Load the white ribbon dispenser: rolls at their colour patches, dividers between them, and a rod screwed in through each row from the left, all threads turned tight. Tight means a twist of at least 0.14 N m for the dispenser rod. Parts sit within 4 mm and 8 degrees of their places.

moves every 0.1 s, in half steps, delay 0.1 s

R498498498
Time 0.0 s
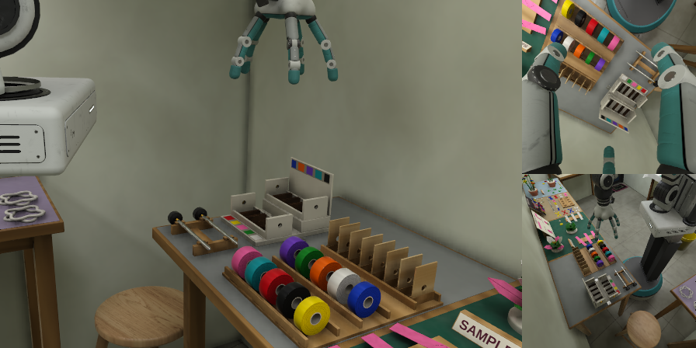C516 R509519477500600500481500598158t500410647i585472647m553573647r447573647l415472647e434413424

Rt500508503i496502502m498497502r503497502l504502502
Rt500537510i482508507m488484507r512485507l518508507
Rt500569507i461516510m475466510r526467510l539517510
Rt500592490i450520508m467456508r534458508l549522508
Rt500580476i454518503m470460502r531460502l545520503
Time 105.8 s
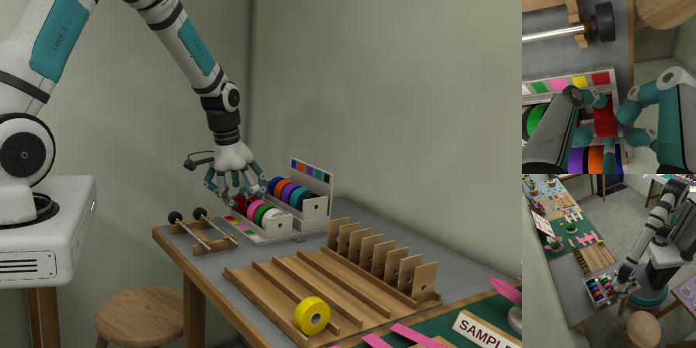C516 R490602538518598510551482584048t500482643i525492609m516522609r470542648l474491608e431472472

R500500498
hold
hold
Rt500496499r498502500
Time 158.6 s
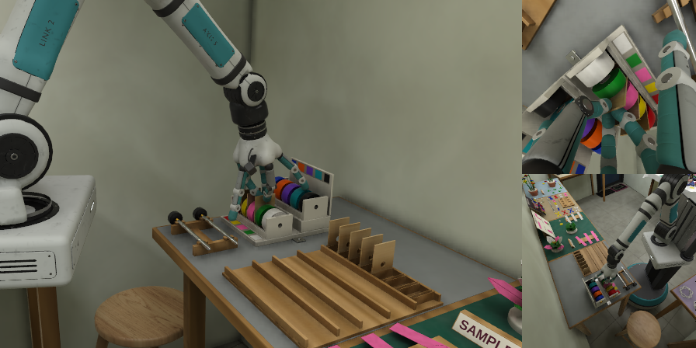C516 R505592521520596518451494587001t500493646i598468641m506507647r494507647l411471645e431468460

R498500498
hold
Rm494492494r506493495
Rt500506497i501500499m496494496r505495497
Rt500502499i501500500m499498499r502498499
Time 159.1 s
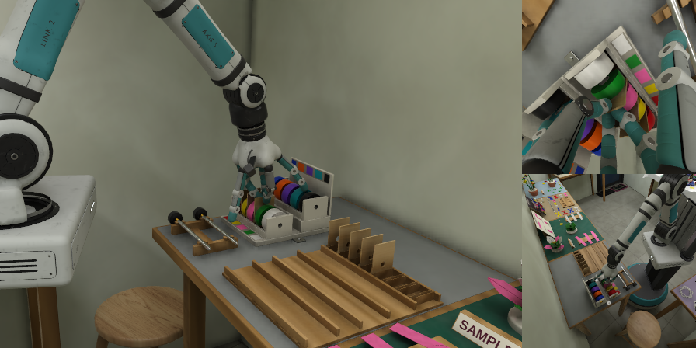C516 R505593521520596518451494587001t500493646i598468641m506507647r494507647l411471645e431468460

R498500498t500499500m500500499r500500499
Rm500501500r500500499
Rt500499499r499501499
Ri499500501m501501500
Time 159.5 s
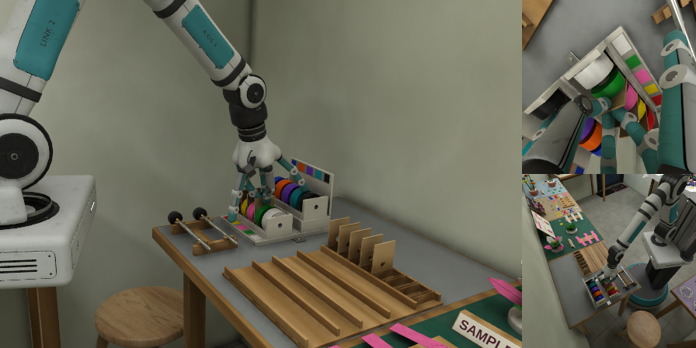C516 R505593521520596518451494587004t500491647i598468641m507508648r493509647l411471645e431468460

R498496498t500497500i500500501m502502500r499502500
Rt500495500i499500501m503504500r499503500
R500494498t500496500i501500499r499502500l498499499
R500486498t500498500i507498495m501503500l488496493
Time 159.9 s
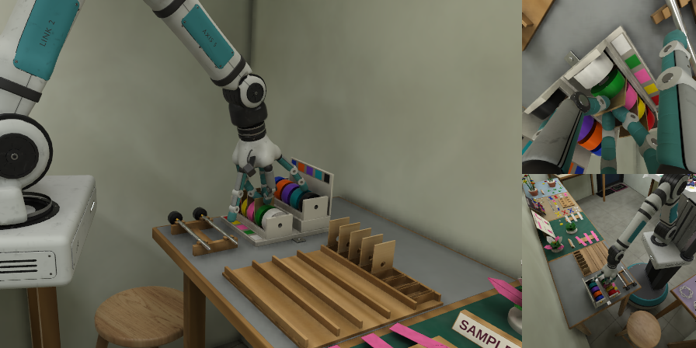C516 R505593521520596518451494587010t500487646i598468641m508510647r491511647l411471645e431468460

R498478498i507498495l484495490
R498470498i508497493m500501499l484495490
R500464494i506498495m500500499l488496491
R514462478l491497493
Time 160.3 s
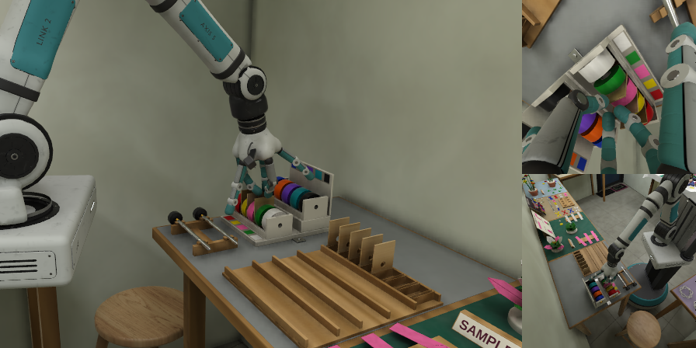C516 R505588521520596518451494587013t500486646i605466636m509512647r491511647l395466636e429467459

R531468459i505498496r501500500l494498494
R553480439502500498500l496498496
R570492428t500499500i504499497
R578498422502498498500i504498496l498499499
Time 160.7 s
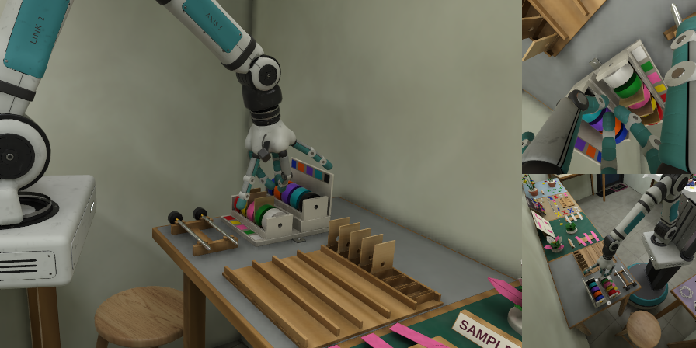C516 R514583511521596519451493587012t500486646i609465633m509512646r492511647l389464630e428466455

R578498420502498498500
R576498420502500498500i503499497
R578498420502500498500i503499497
R578498420502500498500
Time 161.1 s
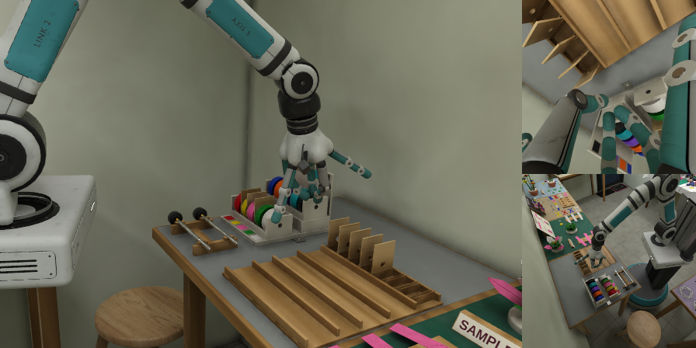C516 R531583495521595521450492586013t500485646i610464632m509512646r492511647l387463629e436468452

R576498420502500498500i503499497
R576502422
R574508422500500498500
R568516430
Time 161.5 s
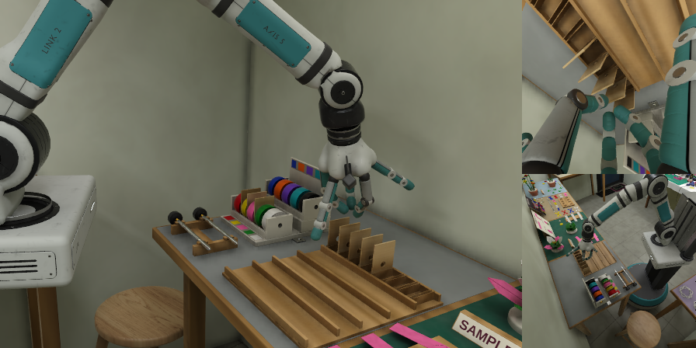C516 R547583480521595523449491586013t500485646i611464631m509512646r492511647l387463629e447473448

R555520441
R537516459500500498500
R521510472
R508504486
